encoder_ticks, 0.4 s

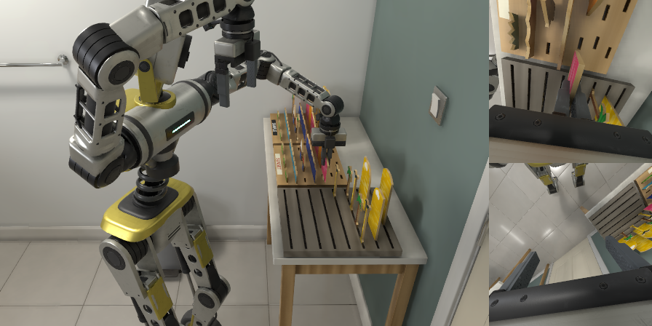R joints 155 11 -102 84 -28 100 -109, 279 1 558, 0 0 -100, 0 100 0, 110. L joints 35 88 -52 100 86 -73 -50, 348 482 128, 0 0 -100, 88 47 0, 5. Torso joints 460. Base. Camera 711 -759 927, -41 74 -54, 88 48 -1
3808,2177,884,3004,1735,3187,810,110,2442,3053,1460,3186,3023,1212,1476,5,460,0,0,2048

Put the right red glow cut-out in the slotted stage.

3808,2178,884,3004,1735,3187,810,110,2402,3093,1429,3100,3079,1288,1355,0,460,0,0,2048
